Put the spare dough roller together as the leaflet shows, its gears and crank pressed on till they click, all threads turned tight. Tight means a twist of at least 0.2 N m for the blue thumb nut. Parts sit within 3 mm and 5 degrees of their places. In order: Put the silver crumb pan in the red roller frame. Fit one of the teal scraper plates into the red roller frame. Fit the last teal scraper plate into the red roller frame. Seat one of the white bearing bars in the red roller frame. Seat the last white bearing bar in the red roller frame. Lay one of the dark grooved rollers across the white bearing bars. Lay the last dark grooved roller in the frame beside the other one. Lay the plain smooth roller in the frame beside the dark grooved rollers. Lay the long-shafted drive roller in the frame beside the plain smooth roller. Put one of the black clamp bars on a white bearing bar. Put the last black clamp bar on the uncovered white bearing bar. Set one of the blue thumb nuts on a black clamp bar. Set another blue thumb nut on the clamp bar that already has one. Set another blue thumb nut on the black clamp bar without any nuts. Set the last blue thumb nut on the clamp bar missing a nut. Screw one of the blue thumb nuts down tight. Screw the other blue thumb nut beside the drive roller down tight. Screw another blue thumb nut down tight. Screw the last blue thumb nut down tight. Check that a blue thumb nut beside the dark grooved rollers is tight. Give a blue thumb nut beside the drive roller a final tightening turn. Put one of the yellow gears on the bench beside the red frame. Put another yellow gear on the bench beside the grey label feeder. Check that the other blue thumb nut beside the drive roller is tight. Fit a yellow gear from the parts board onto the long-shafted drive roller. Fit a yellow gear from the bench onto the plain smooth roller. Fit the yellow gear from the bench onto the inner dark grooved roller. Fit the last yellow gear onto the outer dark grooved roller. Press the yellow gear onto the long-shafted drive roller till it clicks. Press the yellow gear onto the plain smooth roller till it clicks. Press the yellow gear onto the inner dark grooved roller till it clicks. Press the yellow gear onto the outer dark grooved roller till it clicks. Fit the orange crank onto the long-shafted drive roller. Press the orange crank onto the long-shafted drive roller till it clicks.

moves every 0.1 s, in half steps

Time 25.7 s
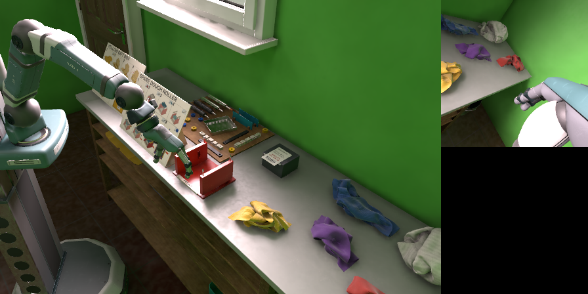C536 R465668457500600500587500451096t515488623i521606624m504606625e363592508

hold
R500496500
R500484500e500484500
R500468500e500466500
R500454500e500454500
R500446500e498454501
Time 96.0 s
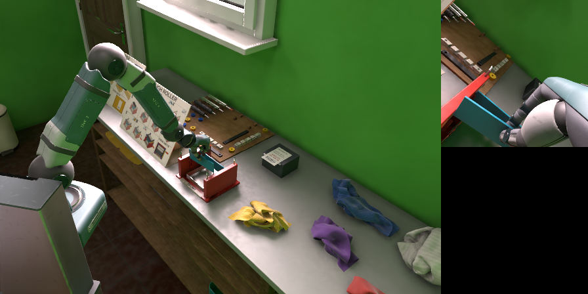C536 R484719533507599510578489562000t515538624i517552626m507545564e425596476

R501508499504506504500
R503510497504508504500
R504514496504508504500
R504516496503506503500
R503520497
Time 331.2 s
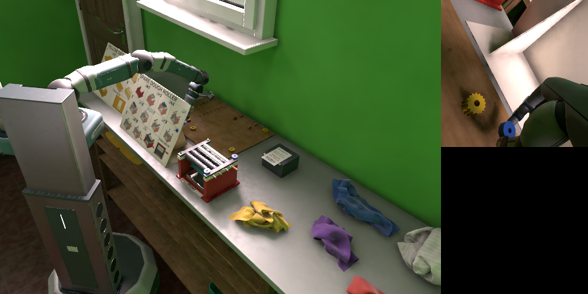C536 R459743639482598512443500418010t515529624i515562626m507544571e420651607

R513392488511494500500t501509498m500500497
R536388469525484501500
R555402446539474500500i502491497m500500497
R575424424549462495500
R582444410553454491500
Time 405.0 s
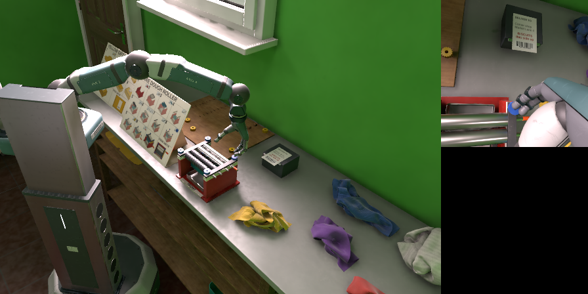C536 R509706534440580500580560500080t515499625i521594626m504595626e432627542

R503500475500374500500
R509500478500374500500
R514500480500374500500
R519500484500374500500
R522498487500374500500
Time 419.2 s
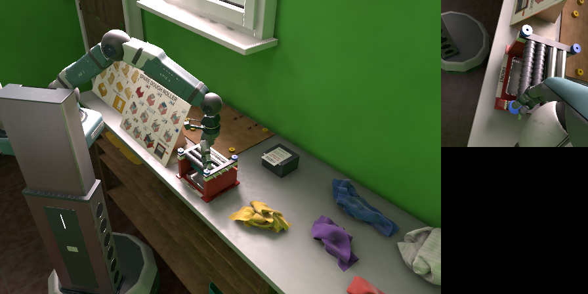C536 R492705502516580442480560577080t515499625i521594625m505595626e417607534

R524504511500374500500
R520504514500382500500
R513502511500424500500
R505502504500470500500
hold
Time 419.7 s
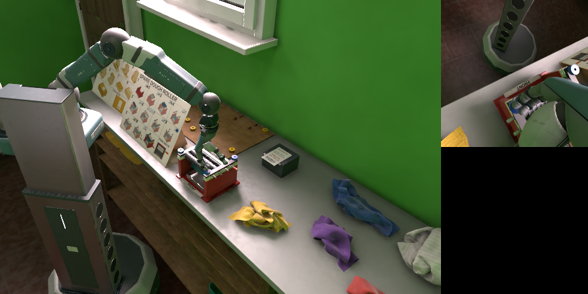C536 R497706506552580470431560540080t515499625i521594625m505595626e416606535

R500500500500500500500
R500502500
R497510501
R496518499500508500500
R491514495500550500500
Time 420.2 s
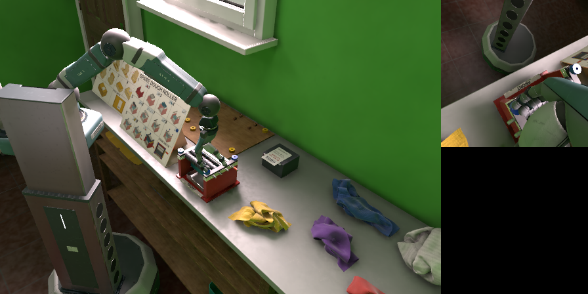C536 R497708506552580469431560541080t515499625i521593625m505594626e417606535

R485508488500594500500
R482508486500620500500i500503500
R476506489500628500500i500504500m499502500
R474506494500628500500i500505500
R474506501500628500500i500506500
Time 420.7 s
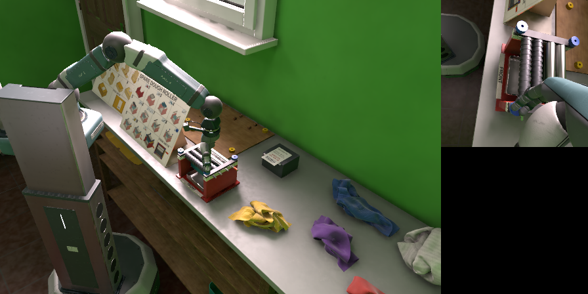C536 R490708502503580440495560580078t515499625i521591626m504593625e418608534

R476506508500628500500i500507499m500502500
R479506511500628500500i500508499
R481506516500626500500i501509498m500503500
R484506519500626500500i501510498
R491506524500628500500i501510498
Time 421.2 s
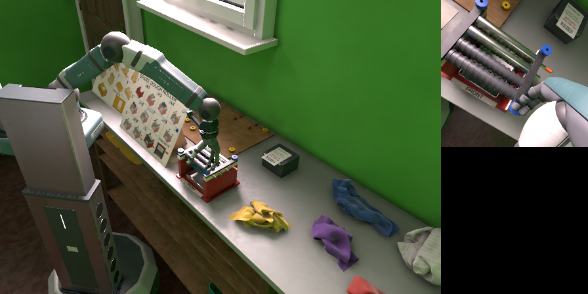C536 R482708507445580477574560531079t515499625i521591626m504594625e417608533

R496506526500628500500i501510499
R503506527500628500500i501510498m500502501
R508506524500628500500i501511498
R515508523502628501500i501511498
R518508520501626503500i501511498
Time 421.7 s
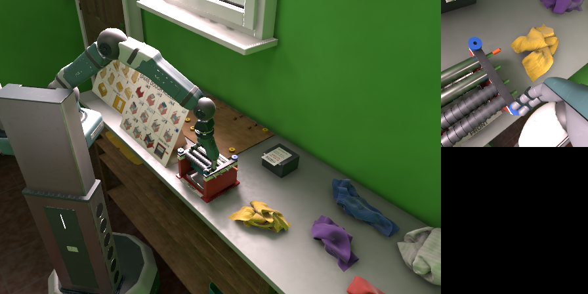C536 R484708516456580540560559447079t515499625i521592625m504594626e415605533

R522506515501626503500
R524508509501628503500i501512498
R526508504502628501500m500503500
R526508499500628500500
R526508493502626501500
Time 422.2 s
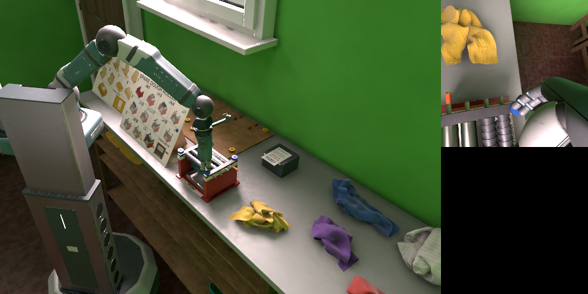C536 R492708518511580559488560421080t515499625i521594626m504595626e414604534

R524508488501628503500
R520510482501628503500i502511497
R515510478502628501500m500501500
R508510475500626500500
R505506476500618500500m500501500
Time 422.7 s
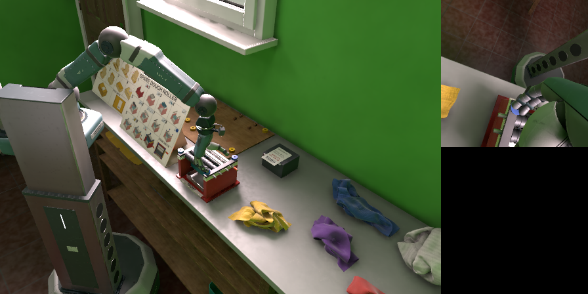C536 R498708512558580517424560477081t515499625i521594625m504595625e415605535

R501496486500578500500i501511498
R500486496500524500500i501511498
R497486507500458500500m500499500
R497492518500406500500i500498501
R493496523500380500500i499491502
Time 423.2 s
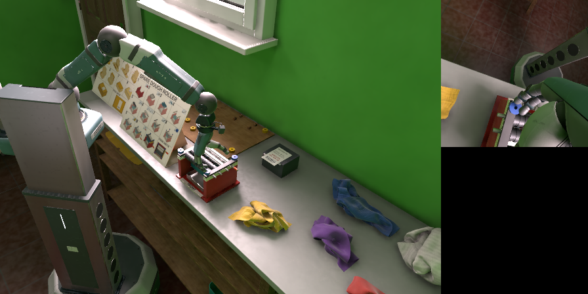C536 R498706512558580516423560478086t515499625i522604623m504595625e415604536

R491500522500374500500i499490502m500499500
R484500519500374500500
R481500516500374500500
R477498510500374500500
R476500506500374500500
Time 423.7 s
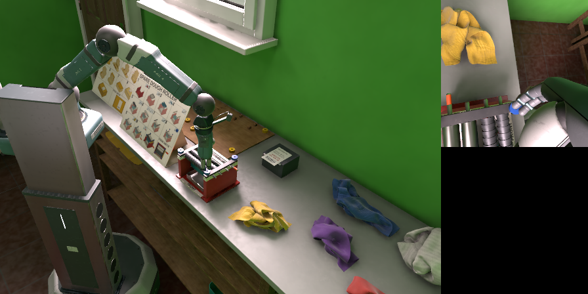C536 R491705518504580560494560420081t515499625i521595625m504594625e414603534

R474500501500374500500
R474500496500374500500
R476500489500374500500
R481500484500374500500
R484500481500374500500
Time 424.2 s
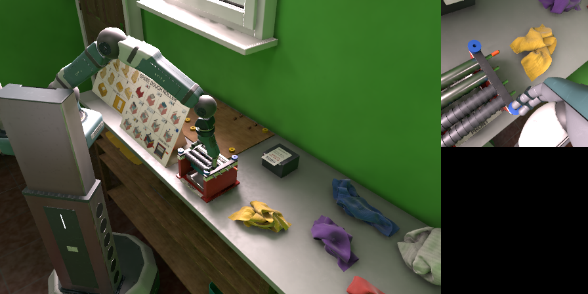C536 R484705515448580530569560460080t515499625i521595625m504594625e415605533

R487500478500374500500
R494500476500374500500
R499500474500374500500
R505500476500374500500
R511500476500374500500
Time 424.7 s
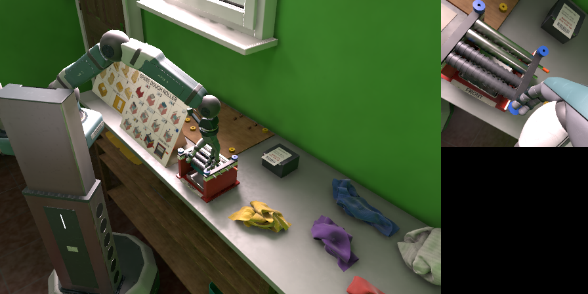C536 R483705506451580466566560545080t515499625i521595625m504594625e416607533

R516500481500374500500
R519500484500374500500
R521500489500374500500
R524500494500374500500
R524500499500374500500
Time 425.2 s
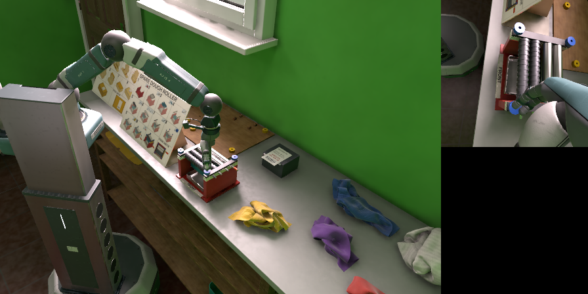C536 R491706502509580440488560579080t515499625i521595625m504594625e417607534

R524502505500374500500
R524504511500374500500
R522504515500382500500
R513504511500422500500
hold
